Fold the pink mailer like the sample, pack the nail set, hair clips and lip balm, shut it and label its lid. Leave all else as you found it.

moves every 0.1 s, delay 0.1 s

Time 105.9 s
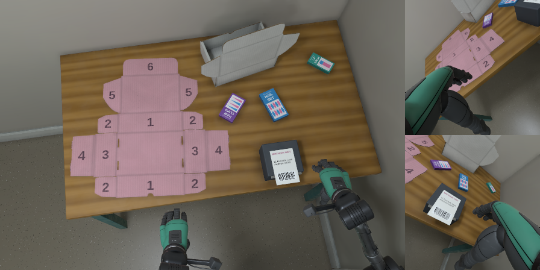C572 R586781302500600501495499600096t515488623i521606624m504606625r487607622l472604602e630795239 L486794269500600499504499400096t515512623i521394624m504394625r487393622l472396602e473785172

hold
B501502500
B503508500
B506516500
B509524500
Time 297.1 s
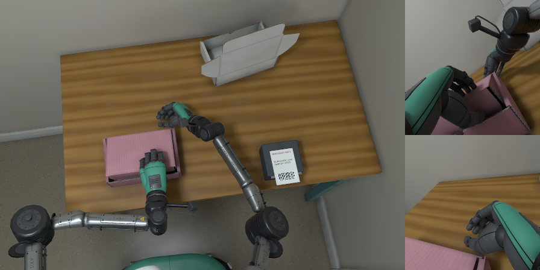C572 R465814367424564490487500599011t515534625i521559625m504560625r487560622l472562610e546782273 L467802323493586551512551415048t515487624i522425626m504424626r488427622l473430610e388765272

R531484510500499500500 L500499498481500497500t500501500i500498500m500498500r500496500l500496500e498495501
R543476512 L501502496482500497500t500507500i499490499m500491499r500488500l500485500
R545472510 L501506495484500497500t500511500i499484499m500486499r500485500l500483499
R531479505 L501511494487500498500t500508500i499484499m500487499l500487499
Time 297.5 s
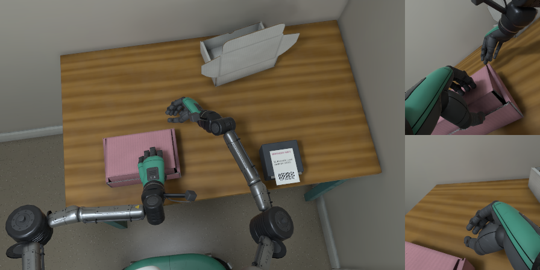C572 R476808370424564490486500599011t515534625i521559625m504560625r487560622l472562610e550779273 L467802321496596527514527405054t515489625i521420626m504418625r488422622l473423610e387763272

R513490501 L501513495491500499500i500494500m500491500
L500514496494500499500i500501500m500495500l500498500
R499500501 L500514497496500499500i500504501l500498499
L500513498t500499500i500503500m500500501
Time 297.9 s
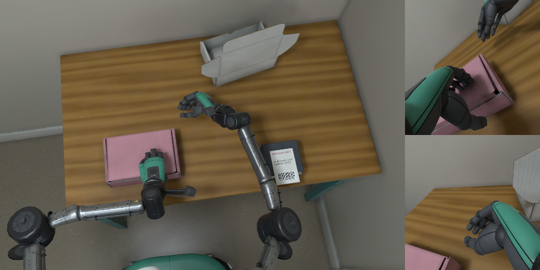C572 R485802371424564489486500599011t515534625i521559625m504560625r487560622l472562610e553777272 L468806318498599513514513402075t515497625i521408625m504406624r488410622l473410609e387765271

L500511499499500500500m500502501
L500509499m500503501l499497499
Li501503500m500504501
Lm500505502
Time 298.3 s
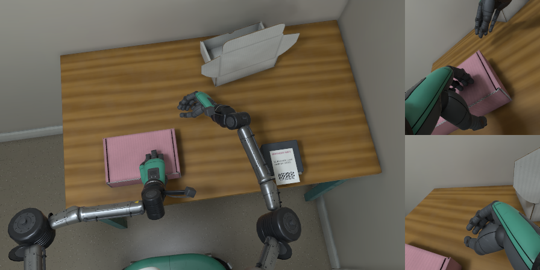C572 R484802371424564489486500599011t515534625i521559625m504560625r487560622l472562610e553777273 L468809318498599513514513402075t515496624i521408625m504404624r488410622l474411609e387767270

Li501504501m500506502
Lm500507502
Li500504501m500508502
R506499497501500499500t500497500i500504500m500503500r500503500l500504500 L500502499t500497500i500506500m500506501r500504500l499503500
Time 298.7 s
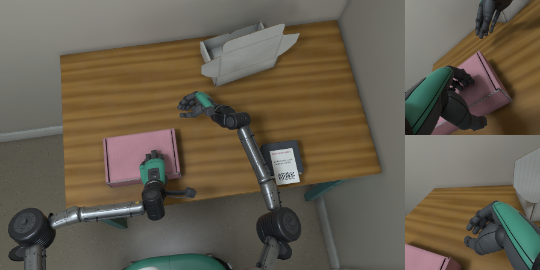C572 R484802371424564489486500599011t515534625i521559625m504560625r487560622l472562610e553777273 L468809318498599513514514402074t515496624i521409626m504405625r488410622l473410609e388767271

R522497484506502495500t500491500i500509500m500509500r500509500l501508500 L499483499497501499500t500491500i500510500m500511501r500509500l499509500e498490503
R537494470510504491500t500489500i500511500m500511500r500510500l500511500 L497467500498504499500t500489500i500511500m500512500r500512500l500510500e492483503
R544492463512505489500r500509500 L490470504502510498500t500490500i500505500m500511500r500505500
R543492462512504489500 L483486507504515498500t500497500i500505500m500505500r500505500l500501499
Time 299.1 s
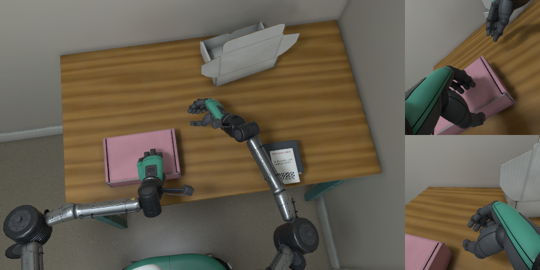C572 R498801361432573502491489599031t515524625i521570625m504570625r487570622l473572610e570775260 L466800319500599513507513401052t515486625i521421626m504418625r488421622l473421609e383762271

R542493463511504489500r500502500 L478495509505518497500t500497500m500505500r500502500l499500500
R542494465511505489500 L477496510506519497500t500496499i500504499m500501499
R544494465512505490500 L478496510506518497500t500501500i500501500m500501500
R541494466511504490500 L481496508506517497500t500501500i500499500m500501500
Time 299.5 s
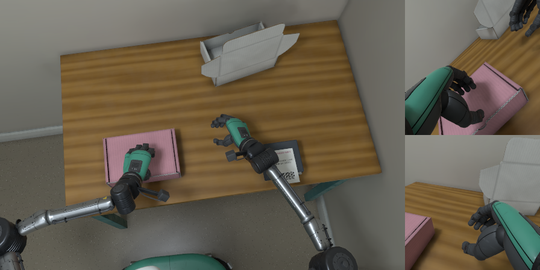C572 R514799348443581518494475597034t515523625i521571625m503571625r487572622l472574610e584766246 L458798323507598518485519403044t515482624i521424625m504422625r488422622l472421609e371760264

R531495473508503492500 L485496506504513498500t500501500i500499500m500502500
R522496482506502495500 L489497505503509498500
R518497486505502496500 L491499505502508498500m500501500e488493491
R518498485505502495500e503464489 L491500505502508499500e493495494
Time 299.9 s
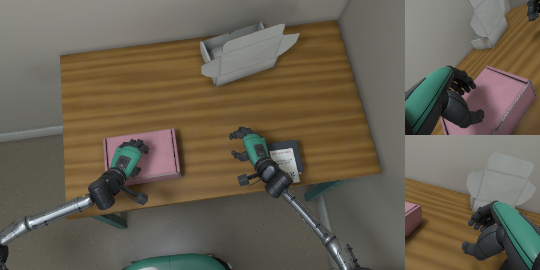C572 R527797339453583530495464593034t515522625i521571625m503571625r487572622l472574610e593746233 L453797325514597522468525409045t515483624i521424625m504423625r488422622l472421609e361758256

R519497483505502495500e502472483 L490498505503508499500e489494490
R523494481506502495500 L489497504503510498500
R525496478506502494500 L488497505503511498500
R527497476507503493500 L487498505503511498500
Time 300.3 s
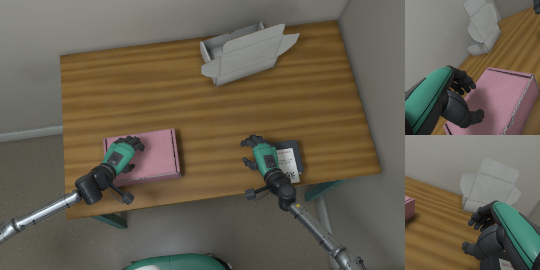C572 R535795331461584538495457590034t515522625i521571625m504571625r487572622l472574610e594733226 L449796328519595523456529415045t515483624i521424625m504423625r488422622l472421609e356755252

R533496472509504492500 L484497507504514498500
R539495468511504490500 L481497509505517498500
R539495467511504490500 L481496509505517497500
R536496468510503491500 L482496508505516497500
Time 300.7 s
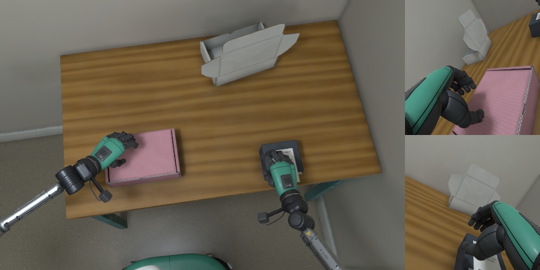C572 R553793318476581554494444582034t515522625i521571625m504571625r487572622l472574610e593732201 L441795331529593523438537430045t515483624i521424625m504423625r488422622l472421609e350750246

R531497473509503492500 L484497508504514498500
R527498478507503493500 L486497507504512499500
R524498480506502493500e462568451 L488498506503511498500e500506498
R520498483506502494500 L488498505503511498500e503517498
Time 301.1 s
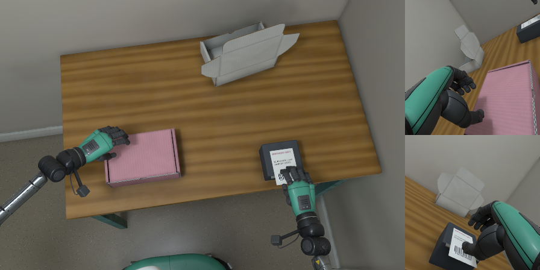C572 R565792308487577562491436577034t515522625i521571625m504571625r487572622l472574610e586745182 L435793334534591523429541443045t515483624i521424625m504423625r488422622l472421609e350750245

R510497490 L485497507504514498500
L482498508505515498500
L489498506504510498500
L497500502
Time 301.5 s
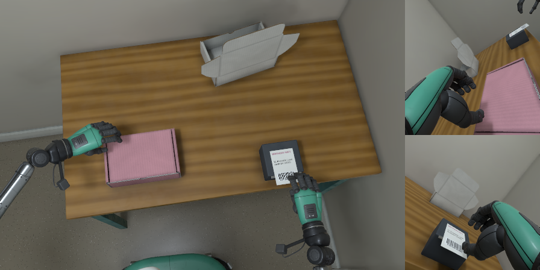C572 R568791305491575566489433574034t515522625i521571625m504571625r487572622l472574610e574763172 L429792337542588521421547460045t515483624i521424625m504423625r488422622l472421609e352757245

L500499500500501500500
hold
hold
hold
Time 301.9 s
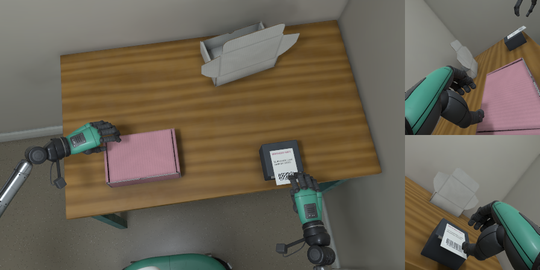C572 R569791305491575566489433574034t515522625i521571625m504571625r487572622l472574610e574762172 L429792337542588521421547461045t515483624i521424625m504423625r488422622l472421609e352758245

Re504493502
Re508484501
R500501500e508484502
Re507486502
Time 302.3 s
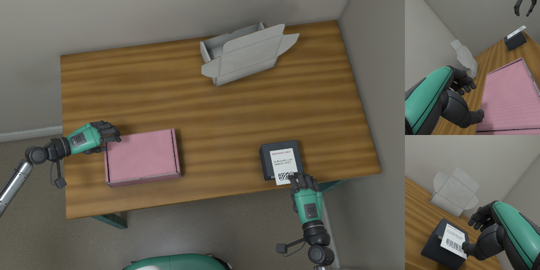C572 R569791305490575566489433574034t515522625i521571625m504571625r487572622l472574610e577758173 L429792338542588521421547461045t515483624i521424625m504423625r488422622l472421609e352758246

R501500500
Re504493501
hold
Re503493501 Le500501500
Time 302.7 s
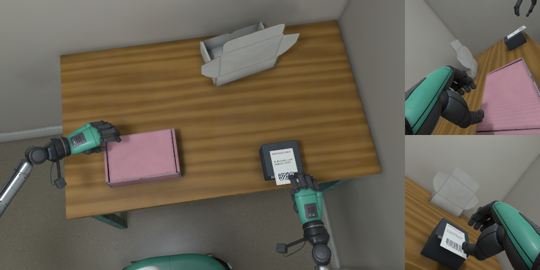C572 R569791305490574566489433574034t515522625i521571625m504571625r487572622l472574610e578755174 L429792338542588521421547461045t515483624i521424625m504423625r488422622l472421609e352758246

R500501499
Re502494501 Le500501500
hold
hold
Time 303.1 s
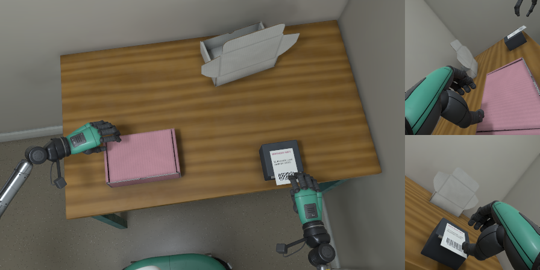C572 R569791305490574566489433574034t515522625i521571625m504571625r487572622l472574610e579753174 L429792338542588521421547461045t515483624i521424625m504423625r488422622l472421609e352759246

Re503494502 Le500500500
hold
hold
Re503493502 Le500500500
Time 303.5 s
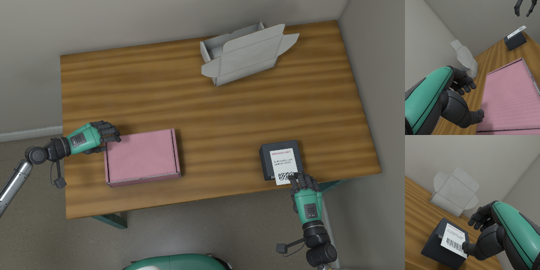C572 R569791305490574566489433573034t515522625i521571625m504571625r487572622l472574610e580751175 L429792338542588521421547461045t515483624i521424625m504423625r488422622l472421609e352759245

hold
R500500500499500500500e504490503
Re504490504
R500503499502500500500t500505500i500497500m500496500r500496500l500497500
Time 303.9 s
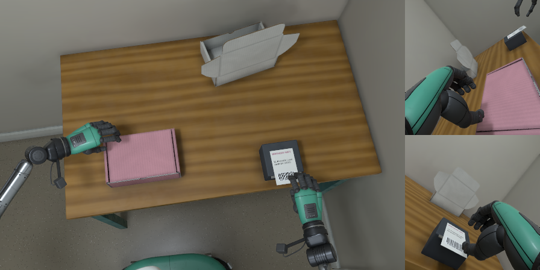C572 R569791305490575566489433574034t515522625i521571625m504571625r487572622l472574610e581748176 L429792338542588521421547461045t515483624i521424625m504423625r488422622l472421609e352759245

R501516498509500501500t501506499m501498500r500495500l500495500e498514500
R501528497515500502500t502520495i500490498m501495498e499522504
R501535496518499503500t500501500i500499500m500499500e503523512 Le500500500
R501534498517499503500t500510498i500495499m500496499r500499500e506521517
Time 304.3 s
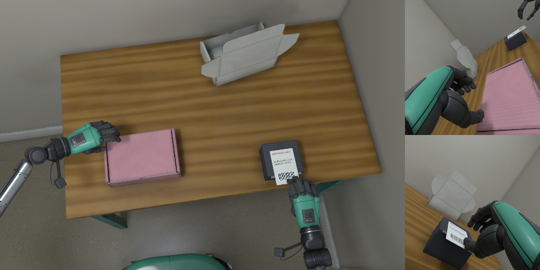C572 R569801304489561579491420560015t516536622i521564624m504567624r487567622l472569610e581754178 L429792337542588521421547461045t515483624i521424625m504423625r488422622l472421609e352759246

R499522505511500502500t499492502i500502501m500499501e508515520
R498510513505500501500e517496530
R497505516502500500500e526477546
R498506515501500500500e523475546 L500500500
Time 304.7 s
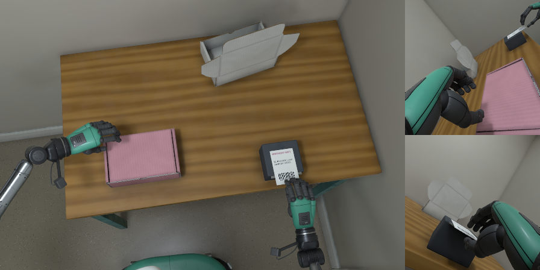C572 R569807309487551585492414550022t515529624i521566625m504566625r487567622l472569610e589753191 L429792337542588521421547461045t515483624i521424625m504423625r488422622l472421609e352759245

R499505509e511488527
hold
hold
hold
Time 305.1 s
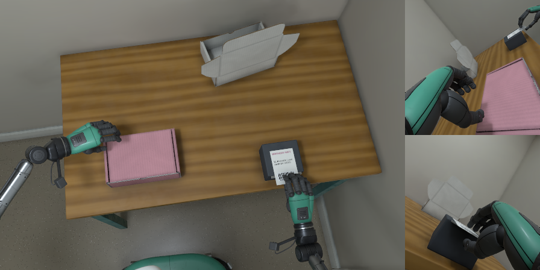C572 R568808311487551585493414550023t515528624i521566625m504566625r487567622l472569610e591750198 L429792337542588521421547461045t515483624i521424625m504423625r488422622l472421609e352758246

hold
R500499501i500499500m500499500r500499500l500499500
Rt500505500i500495500m500495500r500495500l500494499
R499498501r500495500e502496505
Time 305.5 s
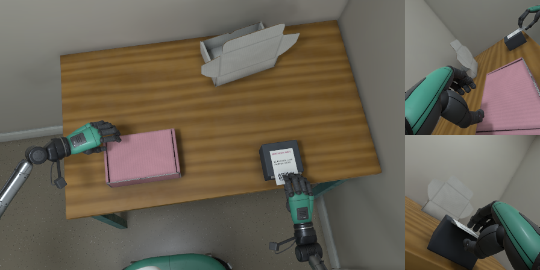C572 R568808311487551585493414550022t515528624i521566625m504565625r487566622l472568610e591750198 L429792338542588521421547461045t515483624i521424625m504423625r488422622l472421609e352759245

R499498501501500500500i500495500m500495500r500495500l500494500
R500498500t500504500i500495500m500495500r500495500l500495500
R501489498t500503500i500495500m500495500r500495500l500495500e500494494
R501478497t500504500i500494500m500495500r500495500l500495500e498486489 Le500499501
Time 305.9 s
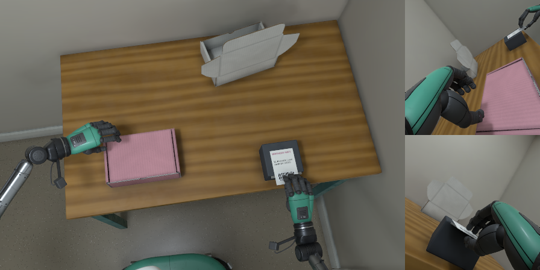C572 R568806311487550586493413549009t515534624i521558626m504558626r487559622l472559609e592748198 L429792338542588521421547461045t515483624i521424625m504423625r488422622l472421609e352758245

R500468496t500504500i500494500m500495500r500494500l500495500e497481485
R500462497t500504500i500494500m500495500r500494500l500495500e493485476
R497455498t500504500m500495499
R491456500t500504500
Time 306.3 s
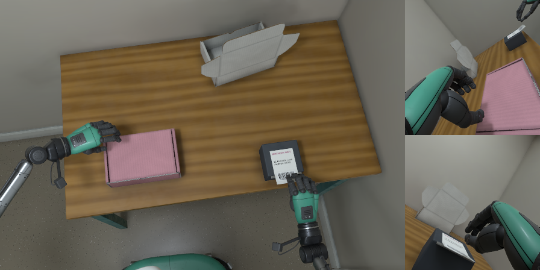C572 R568790310487550586493414550000t515539624i521552626m504552625r487552622l472554609e589741189 L429792338542588520421547461045t515483624i521424625m504423625r488422622l472421609e352758246

R473471504t500504500m500499500
R455489509t500503499i500497499m500499500
R446498512t501509496i499493497m500497499
R445499512t501510496e514503538
